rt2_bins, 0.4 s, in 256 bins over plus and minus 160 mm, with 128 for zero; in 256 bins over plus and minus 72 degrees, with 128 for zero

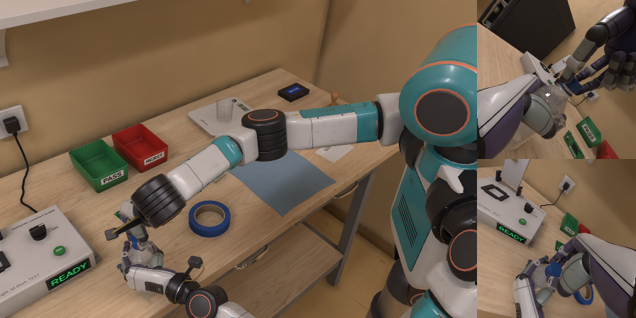R 624 25 150, -1 1 -100, 58 -81 -1, 21, tips 14 27 122, 24 61 122, 5 63 122, -8 29 64, -17 31 57. L 642 -9 86, 44 -90 -2, -90 -44 0, 11, tips 16 -30 119, 20 -63 122, 5 -49 120, -13 -56 119, -28 -89 104. Camera 418 619 866, 0 -78 -63, -100 -5 6

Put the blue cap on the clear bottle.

0 128 128 128 128 128 83 239 128 128 128 128 128 128 128 128 128 128 128 128 128 128 128 128 128 128 128 128 128 255 128 128 128 128 128 128 128 128 128 128 128 128 128 126 127
